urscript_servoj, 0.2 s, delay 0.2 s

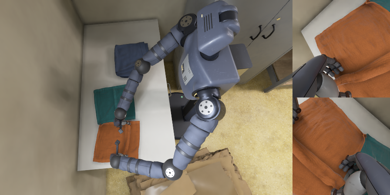R joints 59 -15 -89 41 55 -66 65, 508 157 850, -45 8 -89, 89 0 -45, 53, tips 15 13 124, 21 81 125, 4 81 125, -13 81 121, -28 83 109. L joints 51 48 -72 65 74 -58 10, 542 366 849, -45 -1 -89, -89 11 45, 53, tips 15 -12 124, 21 -81 125, 4 -80 125, -13 -80 122, -28 -83 110. Torso joints 827. Base. Camera 355 384 2025, -2 -33 -94, -99 12 -2
servoj([1.0261, -0.2679, -1.5554, 0.7094, 0.9596, -1.1491, 1.1337]) # right
rq_move(114) # right
set_thumb([0.015, 0.013, 0.124]) # right
set_index([0.021, 0.081, 0.125]) # right
set_middle([0.004, 0.081, 0.125]) # right
set_ring([-0.013, 0.081, 0.121]) # right
set_little([-0.028, 0.083, 0.109]) # right
servoj([0.8965, 0.8367, -1.2536, 1.1315, 1.2830, -1.0196, 0.1765]) # left
rq_move(114) # left
set_thumb([0.015, -0.012, 0.124]) # left
set_index([0.021, -0.081, 0.125]) # left
set_middle([0.004, -0.080, 0.125]) # left
set_ring([-0.013, -0.080, 0.122]) # left
set_little([-0.028, -0.083, 0.110]) # left
set_torso([0.827])
set_base([0.000, 0.000, 0.0000])

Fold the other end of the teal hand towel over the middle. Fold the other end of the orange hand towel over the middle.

servoj([1.0326, -0.2630, -1.5586, 0.7307, 0.9485, -1.1608, 1.1511]) # right
rq_move(116) # right
set_thumb([0.015, 0.013, 0.125]) # right
set_middle([0.005, 0.082, 0.125]) # right
set_ring([-0.012, 0.081, 0.121]) # right
servoj([0.8971, 0.8478, -1.2520, 1.1519, 1.2757, -1.0191, 0.1881]) # left
set_thumb([0.015, -0.013, 0.124]) # left
set_index([0.021, -0.080, 0.125]) # left
set_ring([-0.012, -0.081, 0.121]) # left
set_little([-0.027, -0.083, 0.110]) # left
